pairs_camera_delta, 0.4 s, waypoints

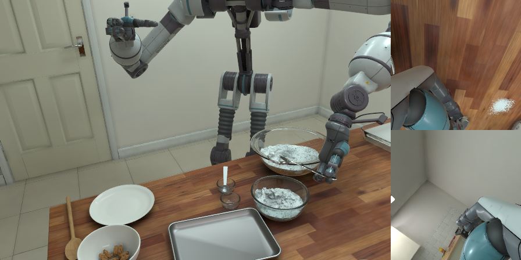R -193 -348 1057, 76 17 -62, -64 27 -72, 119, tips 21 -14 152, 30 130 154, 6 130 155. L 360 124 870, -49 51 -71, 10 -78 -62, 0, tips 21 -48 152, 28 -64 154, 5 -64 152. Camera 642, -6 -90 -43

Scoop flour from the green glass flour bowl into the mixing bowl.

R: position x=+0 y=-1 z=+0 thumb thumb_x=+0 thumb_y=+0 thumb_z=+0 middle middle_x=+0 middle_y=+0 middle_z=+0 | L: position x=+27 y=-42 z=+39 rotation rx=+0.3 ry=-0.4 rz=-1.5 thumb thumb_x=+8 thumb_y=-27 thumb_z=-11 index index_x=+1 index_y=+20 index_z=-9 middle middle_x=+1 middle_y=+7 middle_z=-3
